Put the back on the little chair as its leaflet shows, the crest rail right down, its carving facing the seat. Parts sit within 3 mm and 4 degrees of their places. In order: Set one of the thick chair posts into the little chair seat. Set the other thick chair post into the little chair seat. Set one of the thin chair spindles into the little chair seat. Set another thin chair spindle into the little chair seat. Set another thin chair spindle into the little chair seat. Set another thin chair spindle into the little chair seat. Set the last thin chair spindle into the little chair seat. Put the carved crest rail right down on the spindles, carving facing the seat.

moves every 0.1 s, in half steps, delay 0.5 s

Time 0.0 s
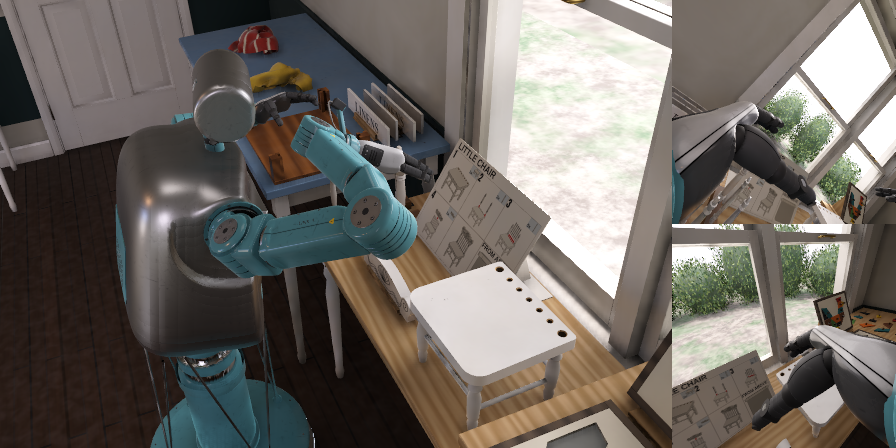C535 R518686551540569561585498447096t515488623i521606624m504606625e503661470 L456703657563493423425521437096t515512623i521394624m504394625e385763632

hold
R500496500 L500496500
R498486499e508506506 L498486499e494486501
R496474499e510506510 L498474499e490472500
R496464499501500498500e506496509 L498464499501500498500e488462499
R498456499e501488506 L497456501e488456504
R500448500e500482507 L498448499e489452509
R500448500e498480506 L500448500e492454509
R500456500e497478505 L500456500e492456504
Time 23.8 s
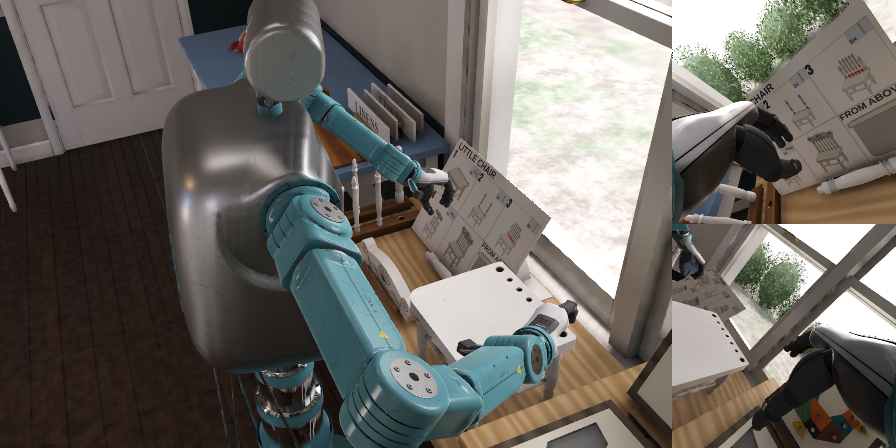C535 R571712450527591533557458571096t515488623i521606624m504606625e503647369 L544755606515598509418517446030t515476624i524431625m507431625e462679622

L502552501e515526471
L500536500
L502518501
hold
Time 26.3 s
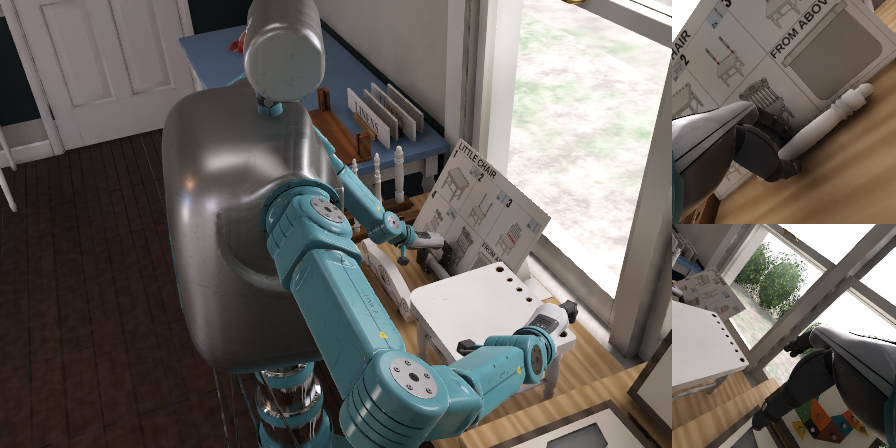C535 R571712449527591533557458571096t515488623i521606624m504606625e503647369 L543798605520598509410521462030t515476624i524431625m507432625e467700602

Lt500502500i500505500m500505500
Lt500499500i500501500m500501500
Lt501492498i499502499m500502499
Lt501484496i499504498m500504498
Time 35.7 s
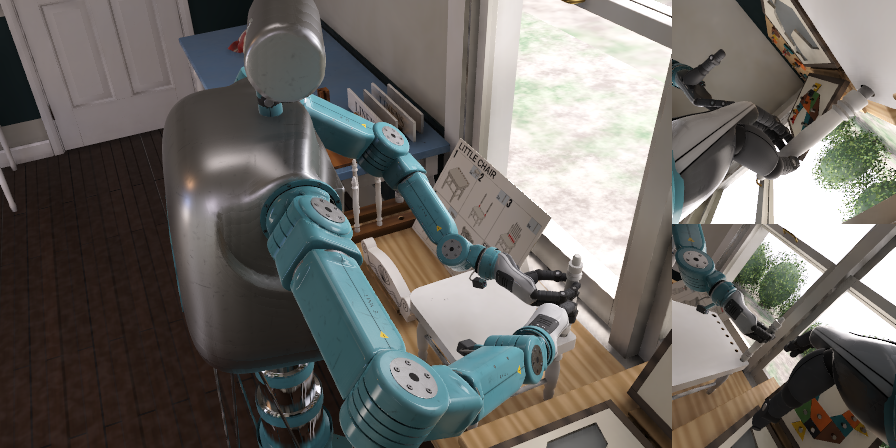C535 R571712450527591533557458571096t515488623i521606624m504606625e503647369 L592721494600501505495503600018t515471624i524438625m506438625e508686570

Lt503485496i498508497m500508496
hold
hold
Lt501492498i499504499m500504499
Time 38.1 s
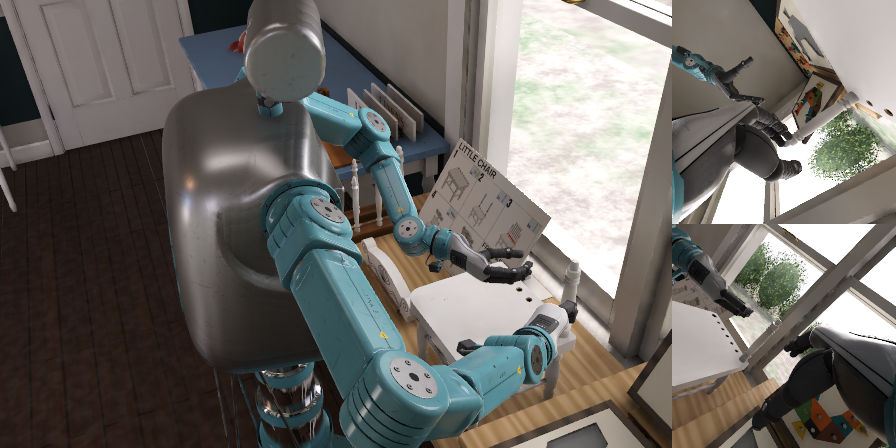C535 R571712450527591533557458571096t515488623i521606624m504606625e503646369 L571715515599503515484515598032t515477624i524430625m507429626e494687597

L479480623454450500500e456500526
L478484618453450502500e461498522
L477486615453450502500e466494521
L477488615454450500500e469492520
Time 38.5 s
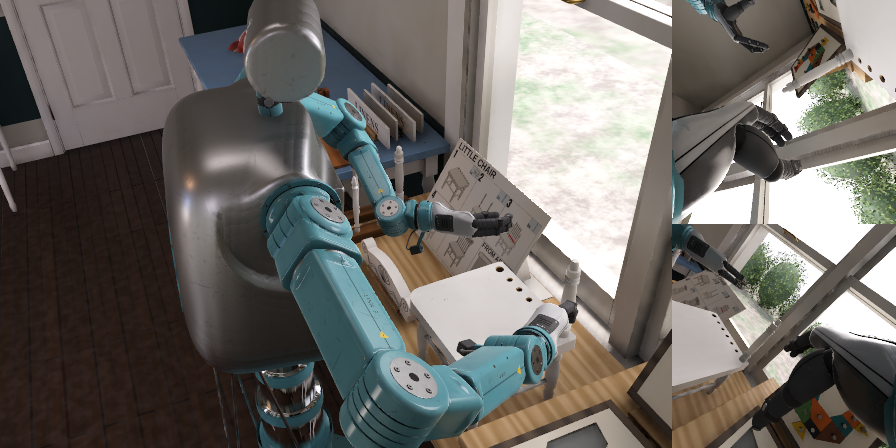C535 R571712450527591533557458571096t515488623i521606624m504606625e503647369 L565709544590513541457541581032t515477624i524430625m507429626e481687608

L477490615454450500500e471488521
L475494614453450502500e473482522
L474496613453452502500e473478522
L473500615453452502500e471474524
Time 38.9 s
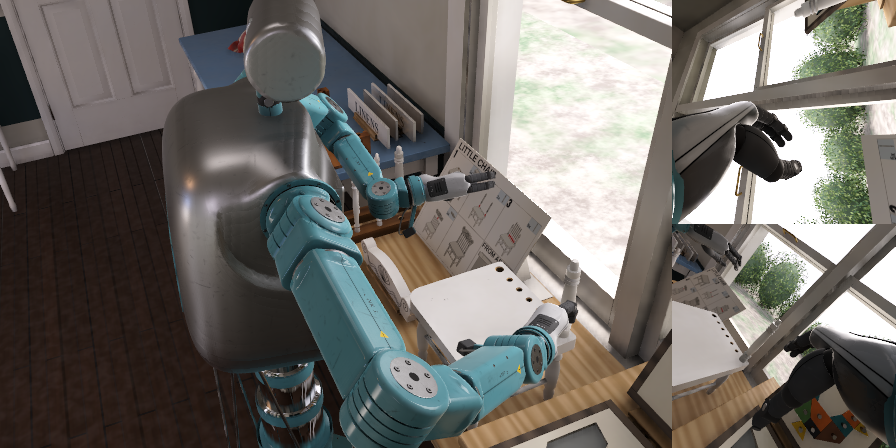C535 R571712450527591533557458571096t515488623i521606624m504606625e503647369 L560706568574530560436560549032t515477624i524430625m507429626e474686612

L471504616453450502500e470470526
L469506619453450502500e470466526
L466508620453452502500e466462525
L461512624454452503500e463458526
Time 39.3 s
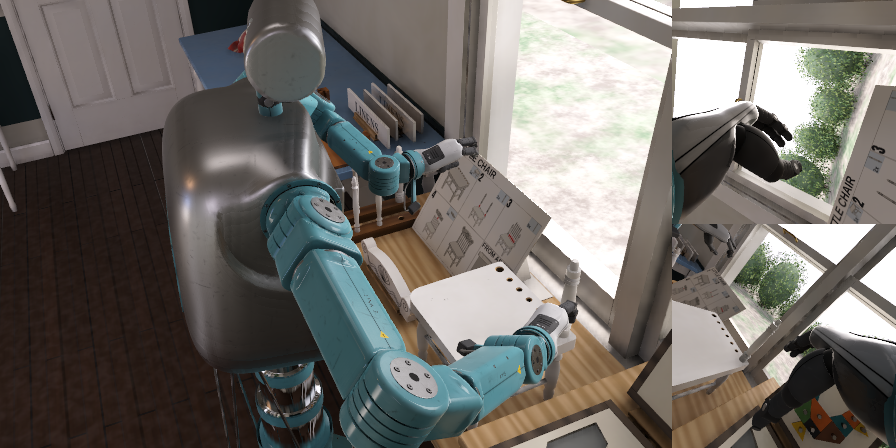C535 R571712450527591533557458571096t515488623i521606624m504606625e503647369 L553705596547557568426567495032t515477624i524430625m507429626e466682619

L459516627454452503500e465456522
L460518630456454501500
L459522632456456501500
L456530632460460502500
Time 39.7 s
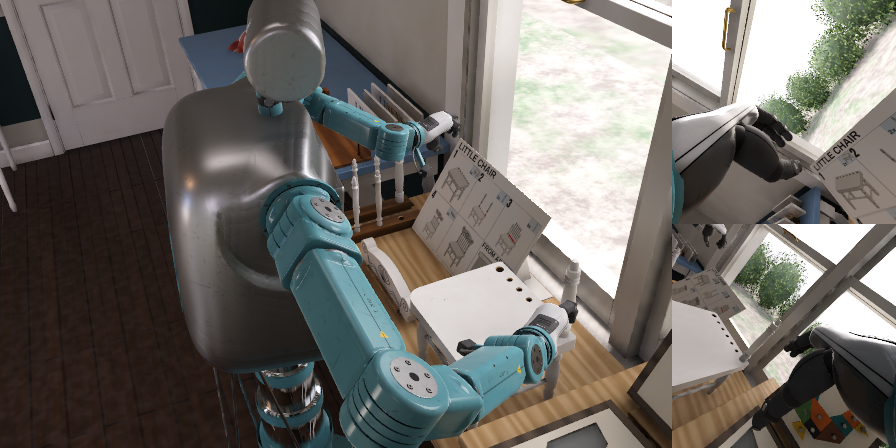C535 R571712450527591533557458571096t515488623i521606624m504606625e503647369 L546707620523580556436556447032t515477624i524430625m507429626e459674624

L455538629463462501500
L458556619467466502500
L464574606473472501500
L474590577486484500500
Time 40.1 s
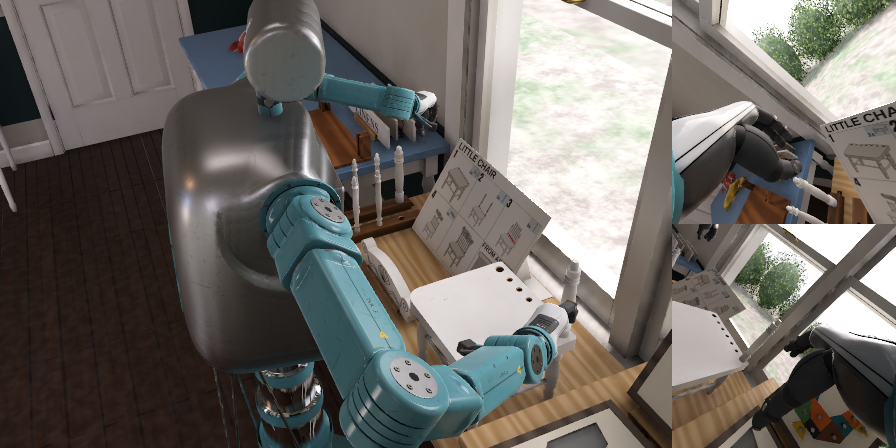C535 R571712450527591533557458571096t515488623i521606624m504606625e503647369 L537711647506595531460531414032t515477624i524430625m507429626e452666628

L484600545496494499500
L492594519e526534484
L498580503e522528486
L501558498
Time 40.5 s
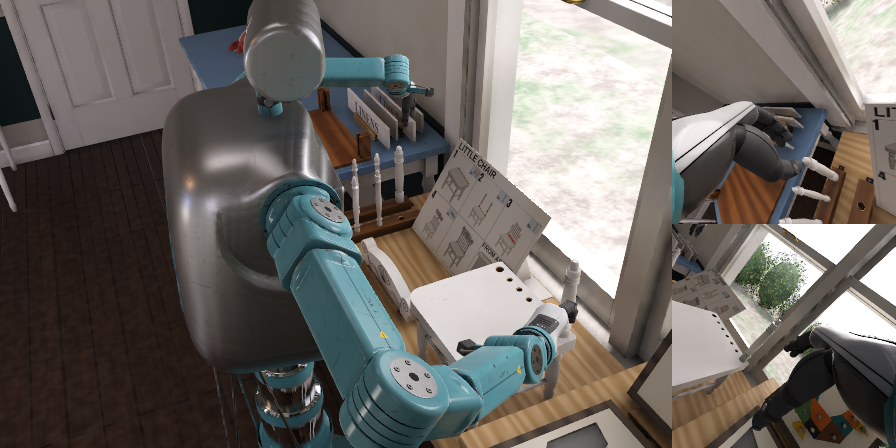C535 R571712450527591533557458571096t515488623i521606624m504606625e503647369 L528720670500600507483507402032t515477624i524430625m507429626e452665629

L502540497
L501526498
L501520498
hold
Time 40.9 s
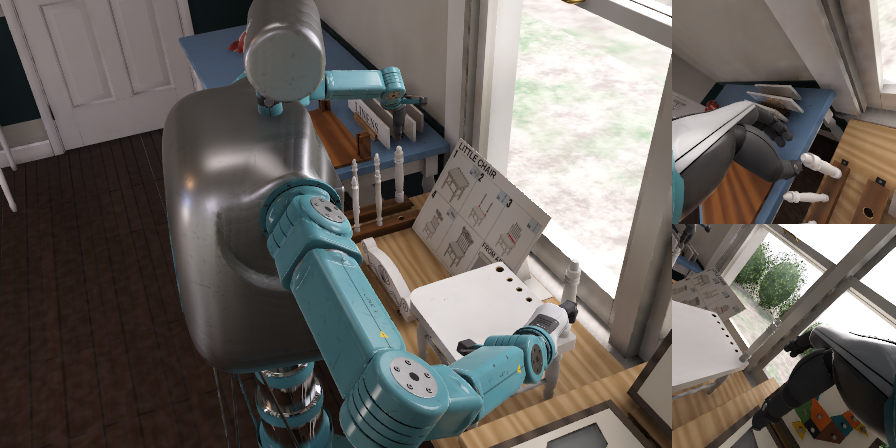C535 R571712450527591533557458571096t515488623i521606624m504606625e503647369 L524741682500600499491499400032t515477624i524430625m507429626e459674625

hold
hold
Lt500496500i500502500m500504500
Lt500494500i500504500m500506500
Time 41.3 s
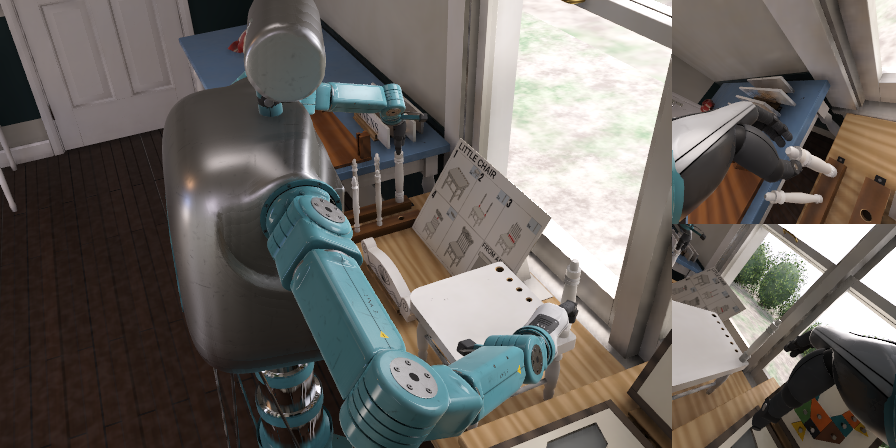C535 R571712450527591533557458571096t515488623i521606624m504606625e503647369 L524749681500600500491500400032t515477624i524430625m507429626e461677623

Li500504500m500506500
Lt500495500i500504500m500506500
Lt500496500i500504500m500506500
Lt500496500i500504500m500506500
Lt500496500i500505500m500506499
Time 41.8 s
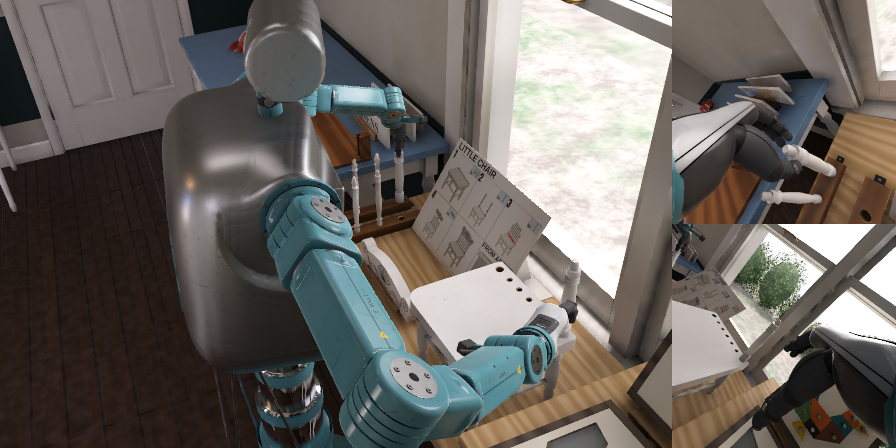C535 R571712450527591533557458571096t515488623i521606624m504606625e503647369 L524750681500600500491500400029t515475624i524431625m507431626e461677623

Lt500496500i500505500m500506499
Lt499500500i500505500m500501500
Lt500501500i500505500
Li500505500
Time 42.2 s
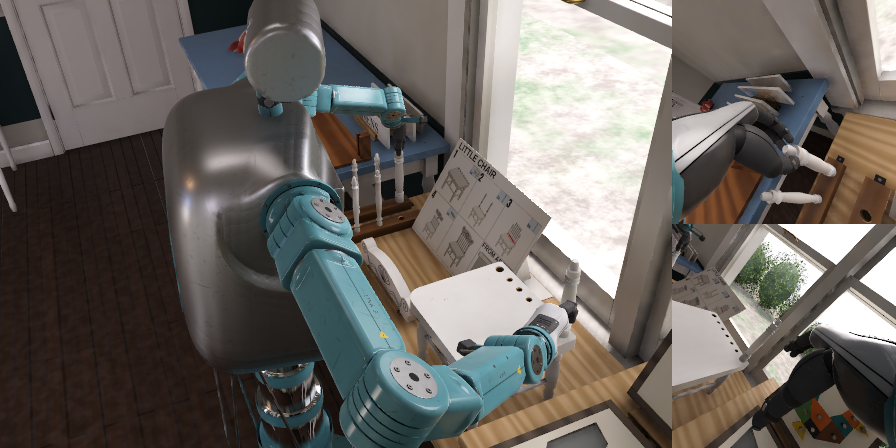C535 R571712450527591533557458571096t515488623i521606624m504606625e503647369 L524750681500600500491500400017t515469624i524436625m507439626e461677623

Lt500495499i499501500m499503499
Lt501487496i499503498m499506497
Lt502481494i498505497m499508496
Lt501486495m500506497
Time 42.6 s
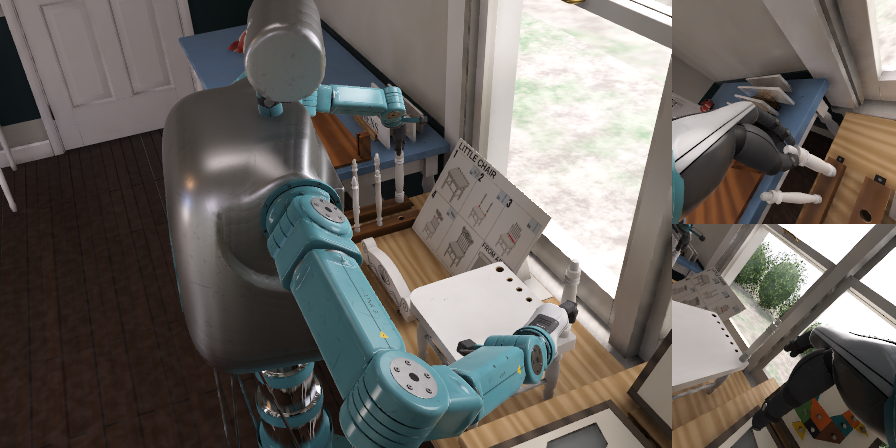C535 R571712450527591533557458571096t515488623i521606624m504606625e503647369 L524750681500600500491500400011t515468625i524441625m507442626e461677623

hold
Lt500488497
L500500500
hold
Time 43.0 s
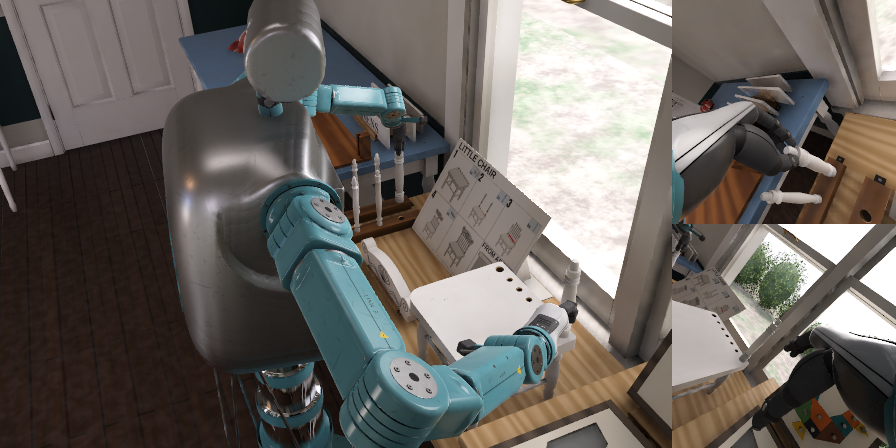C535 R571712450527591533557458571096t515488623i521606624m504606625e503647369 L524750681500600500491500400008t515466624i524442625m506443625e461677623

L500498500
L500482500
L500464500
L500442500
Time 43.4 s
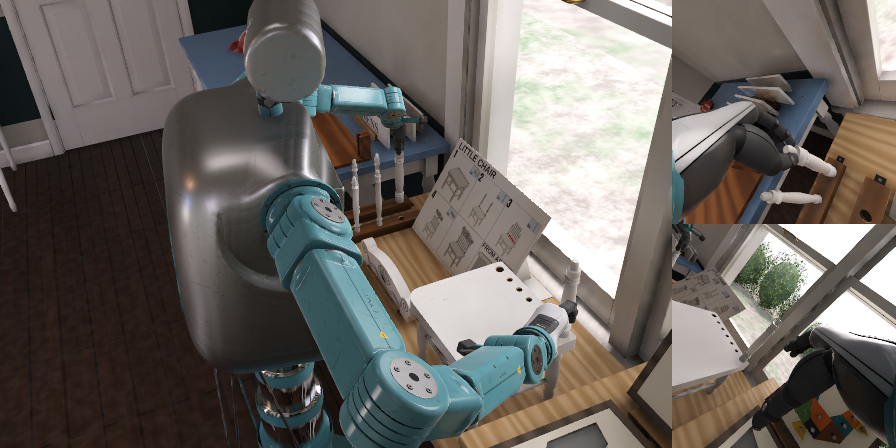C535 R571712450527591533557458571096t515488623i521606624m504606625e503647369 L524750681500600500491500400008t516466624i523442625m506443625e461677623

L500422500t500487495i499507498
L503406492499502502500t500485495m499508497
L506396480499506502500t500484494i499508497m499508496
L513398463500514500500t501483494i498509497m499509496
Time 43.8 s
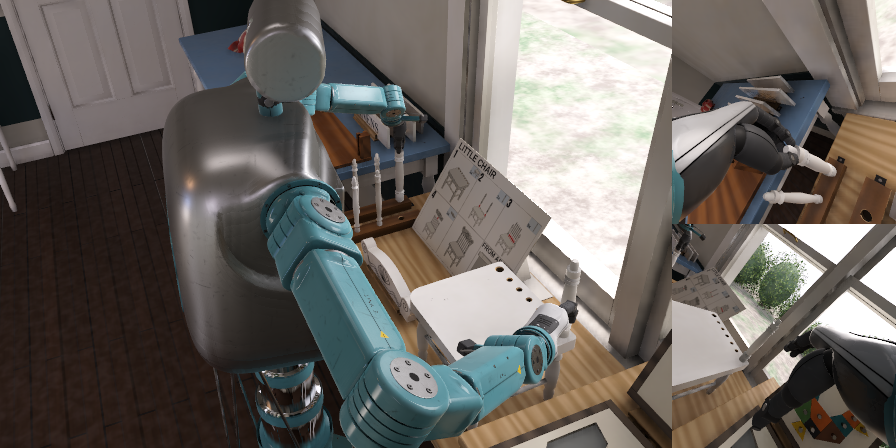C535 R571712450527591533557458571096t515488623i521606624m504606625e503647369 L524746681500600500491500400008t515465625i523442625m506443625e459675624

L517404446500522500500m500509496
L523416431497528501500
L528426420497532501500
L533438413499536502500
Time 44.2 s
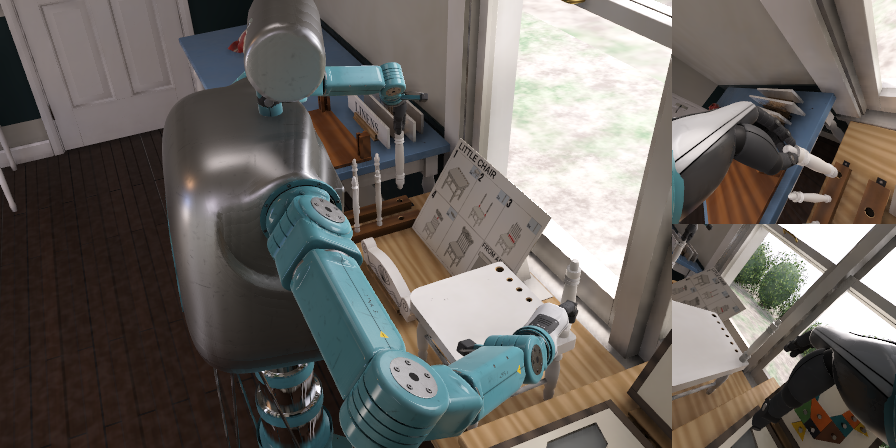C535 R571712450527591533557458571096t515488623i521606624m504606625e503647369 L525727679500600500489500401007t515465624i524442625m506443625e454667628

L533448409499538502500
L532456408498540499500e501486503
L530462409498540499500e506490502
L529468411497540501500e510500500
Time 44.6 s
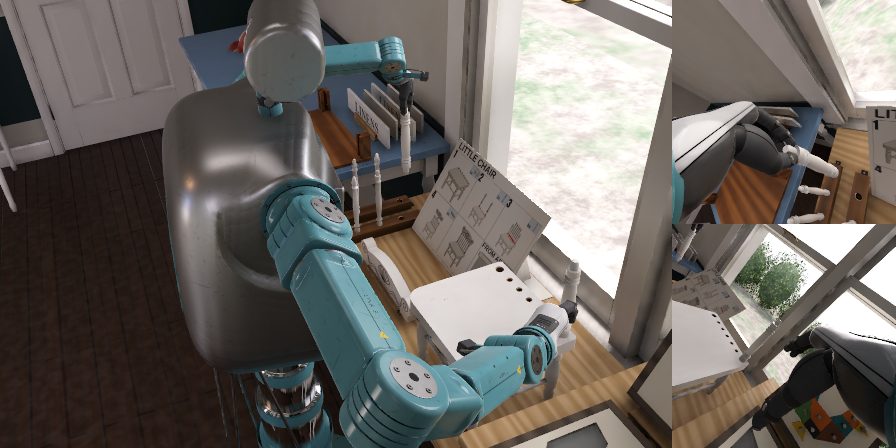C535 R571712450527591533557458571096t515488623i521606624m504606625e503647369 L529709665500600500470500405007t515465624i524443625m506443625e449660630

L531472412499540502500t500486495i499507497m500508496e518504498
L528474413500538500500t500485495i498508497m500509496
L525476413498538499500t499489496i499506498m500507497
L525478413497540501500
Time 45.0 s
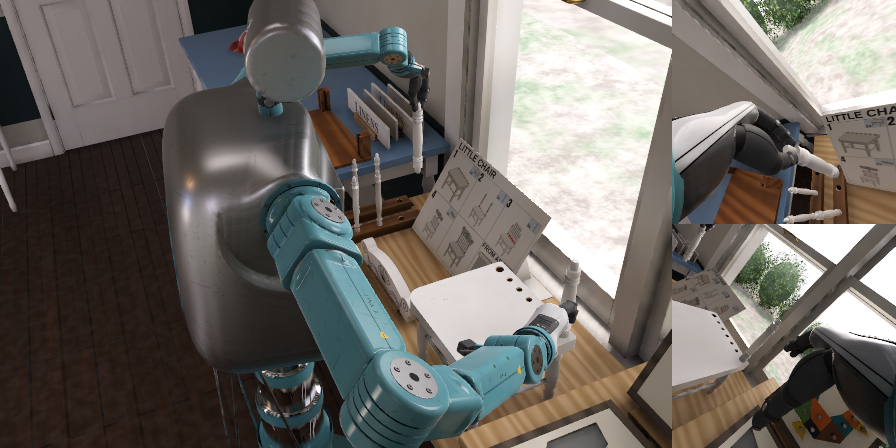C535 R571712450527591533557458571096t515488623i521606624m504606625e503647369 L536699646500600501444501417007t515465624i524443625m506443625e449657631

L523478414499540502500
L522482411500538500500t500488496
L520484410498538499500
L520486407498538499500
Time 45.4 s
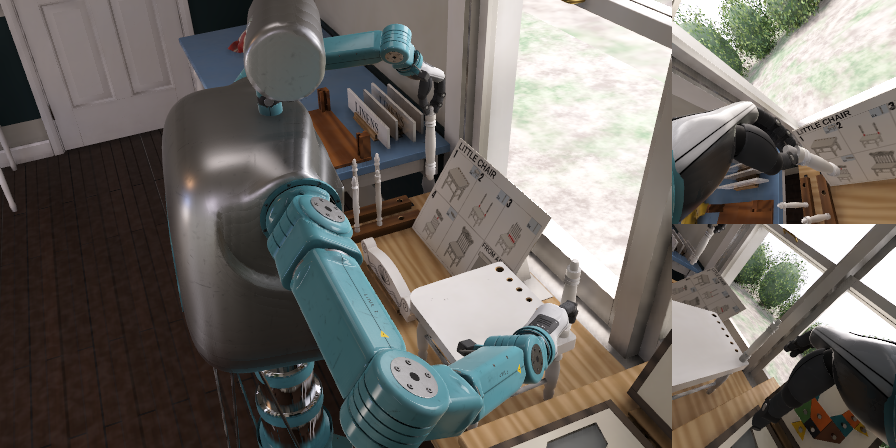C535 R571712450527591533557458571096t515488623i521606624m504606625e503646369 L542693627500600501423500437007t515465624i524443625m507443626e453659630

L519488404500538500500
L518492399500538500500
L516494395499540502500
L516498392499538502500e557512476
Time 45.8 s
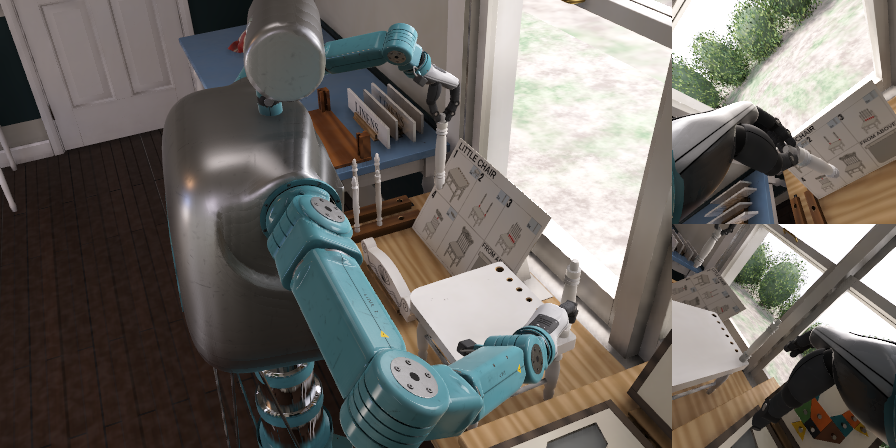C535 R571712450527591533557458571096t515488623i521606624m504606625e503646369 L547689608500600500408500462007t515465624i524443625m507443626e460662628

L517500390498534499500
L518504389498532499500
L524506390500528500500
L537510397500520500500
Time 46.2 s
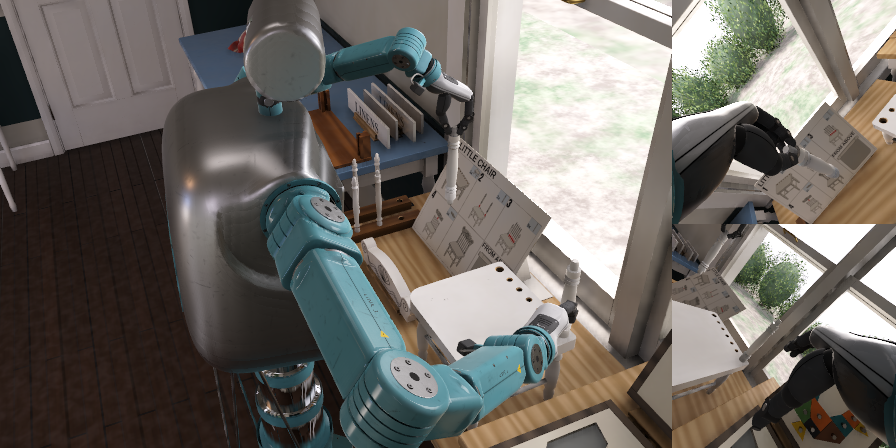C535 R571712450527591533557458571096t515488623i521606624m504606625e503646369 L551687587500600501401500490007t515465624i524443625m507443626e472666624

L547516406498514499500
L554520428
L557522452t501486495i498507497m499508496
L549520475500500500500t501484494m499509495
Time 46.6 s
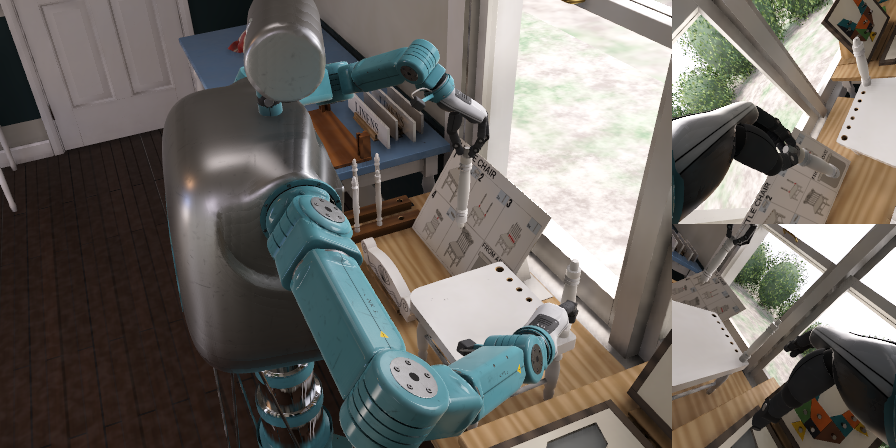C535 R571712450527591533557458571096t515488623i521606624m504606625e503647369 L555688563500600501401500513007t515465624i524443625m507443626e486669616

L537514492t501483494i498508497
L520508499
L507502500t501489497i499505498m499507497
hold
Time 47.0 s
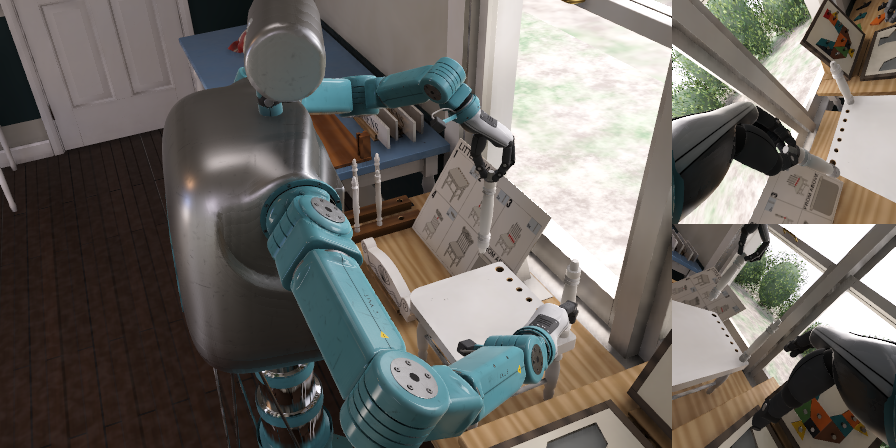C535 R571712449527591533557458571096t515488623i521606624m504606625e503647369 L566692547500600500402500520007t515465624i524443625m507443625e499671604

hold
L499502502
L499508502499500497500
L499510502
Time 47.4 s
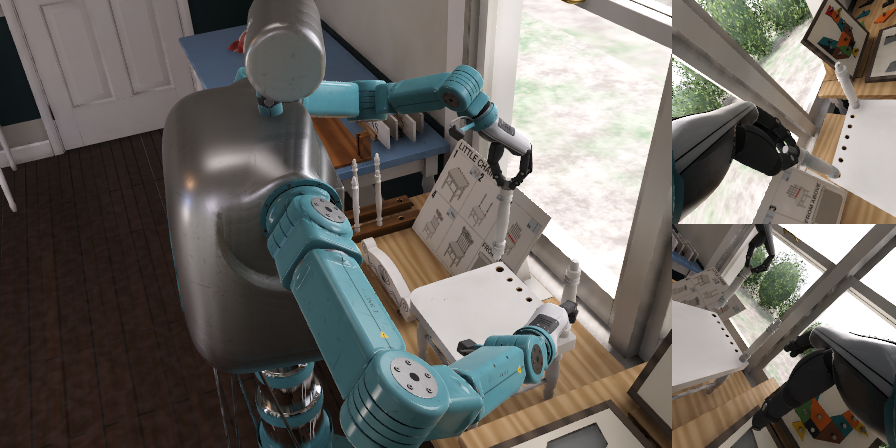C535 R571712450527591533557458571096t515488623i521606624m504606625e503647369 L571694546500600500402500520007t515465624i524443625m506443625e501672601

L499510502
L502510501501500498500
L502512501
L499512502499500497500
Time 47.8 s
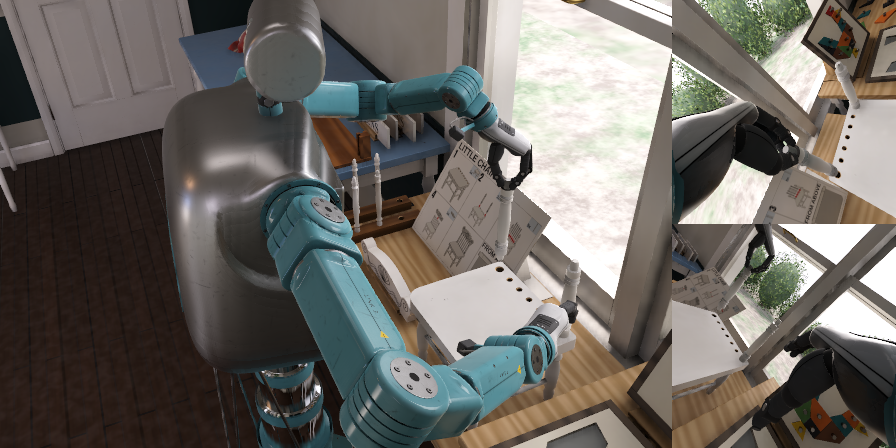C535 R571712450527591533557458571096t515488623i521606624m504606625e503647369 L571694546500600500402500520007t515465624i524443625m506444625e501672601

L499510502501500496500
L501510503
L501510503
L499512502
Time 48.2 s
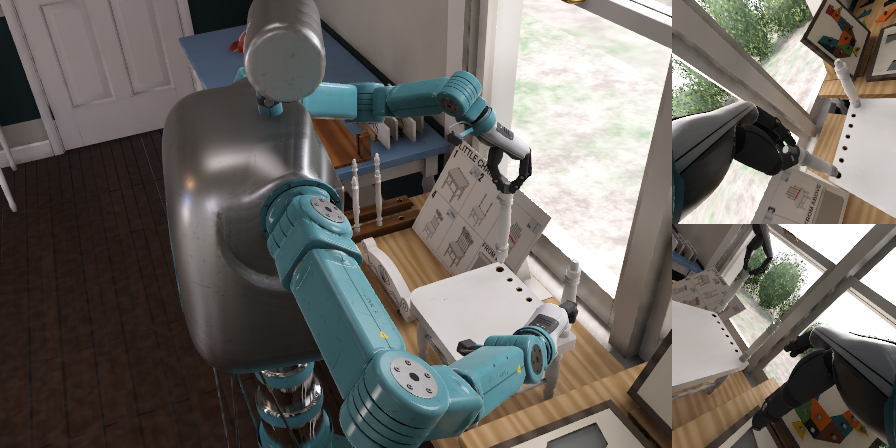C535 R571712450527591533557458571096t515488623i521606624m504606625e503647369 L571697546502600501402501520007t515465624i524443625m506444625e500674601

L500512500
L500512500
L500512500
L500512500
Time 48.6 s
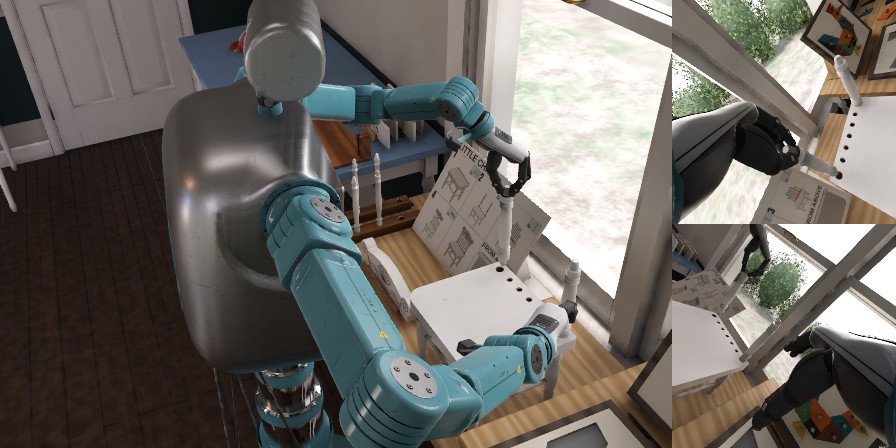C535 R571712450527591533557458571096t515488623i521606624m504606625e503647369 L571699547504600501402503520007t515465624i524443625m506444625e498675602

L500510500t499489496
L498512499t499488496i498506498
L498518499500500500500t500486496i498507498m500507497
L500500500t500484494m500508496
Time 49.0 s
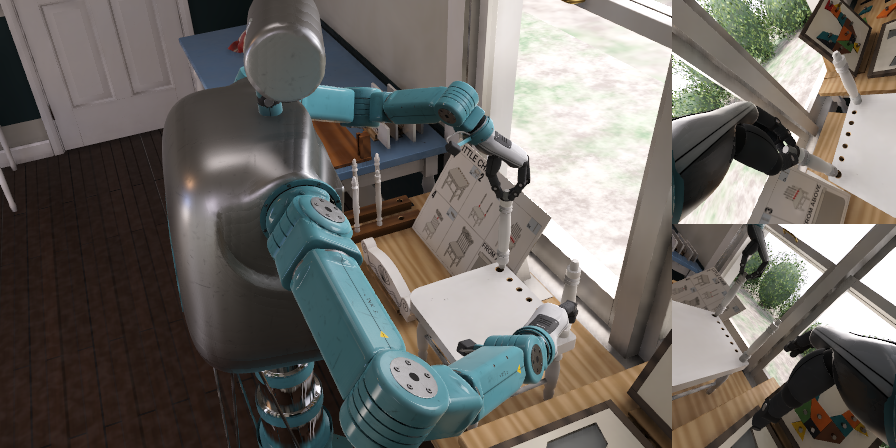C535 R571712450527591533557458571096t515488623i521606624m504606625e503647369 L571701547503600501402503520007t515465624i524443625m506444625e498676602

Lt501483494i498508497
hold
Lm500509496
hold
